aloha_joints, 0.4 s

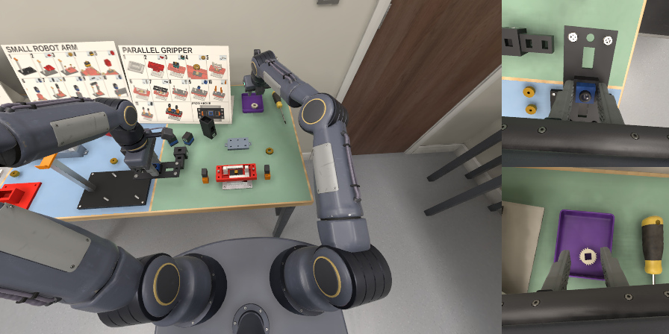R joints -6 74 22 32 -48 54 13, 785 -75 92, 49 8 -87, 17 -98 0, 38. L joints 4 13 0 112 -25 56 -79, 394 271 132, 0 0 -100, -100 -1 0, 29. Torso joints 432. Base. Head -4 58. Camera 42 -4 671, 53 -4 -85, -7 -100 0
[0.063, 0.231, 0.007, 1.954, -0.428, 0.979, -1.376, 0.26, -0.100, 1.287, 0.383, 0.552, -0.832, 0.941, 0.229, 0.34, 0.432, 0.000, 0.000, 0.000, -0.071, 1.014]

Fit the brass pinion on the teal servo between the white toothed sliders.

[0.063, 0.231, 0.007, 1.954, -0.428, 0.980, -1.376, 0.00, -0.108, 1.141, 0.373, 0.699, -0.801, 1.035, 0.292, 0.34, 0.432, 0.000, 0.000, 0.000, -0.072, 1.013]
